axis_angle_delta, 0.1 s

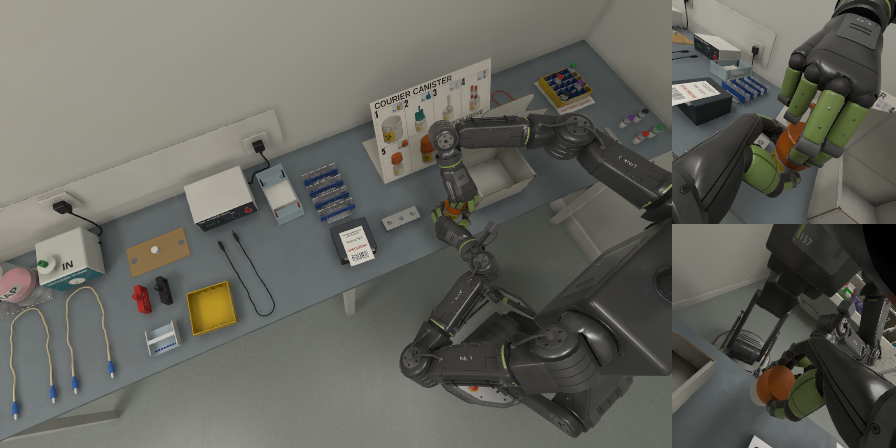R 440 22 204, -5 -5 -100, -99 14 4, 54, tips 15 10 125, 24 78 126, 6 80 125, -10 41 66, -22 39 59. L 436 32 148, 44 -73 -52, -85 -53 3, 48, tips 15 -15 124, 24 -78 126, 6 -78 125, -10 -43 56, -22 -42 51. Base. Camera 264 553 1183, 32 -20 -93, -62 -79 -4

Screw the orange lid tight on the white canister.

right position: 0.0 0.0 0.0; rotation: -0.24 -0.80 -0.55 0.1; gripper: 3.6; thumb: 0.1 1.9 -0.2; index: -0.1 -0.6 -0.1; middle: 0.0 -0.8 -0.2; ring: 0.0 0.0 -0.3; little: 0.1 0.1 -0.3
left position: 0.0 0.0 0.0; rotation: 0.73 -0.60 -0.32 0.1; gripper: 3.3; thumb: 0.3 -4.1 -1.3; index: -0.2 2.1 -0.4; middle: 0.0 1.9 -0.7; ring: 0.0 0.0 0.0; little: 0.0 0.0 0.0
base: 0.0 0.0 0.0
